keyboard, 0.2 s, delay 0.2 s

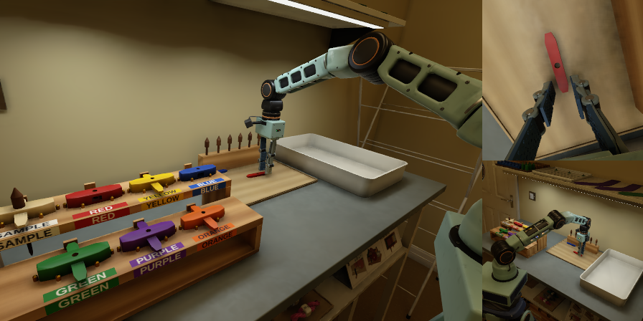R 118 370 920, 0 100 0, -52 0 85, 28. Base. Camera 409, 3 36 93, 100 -7 0

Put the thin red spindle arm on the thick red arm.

-
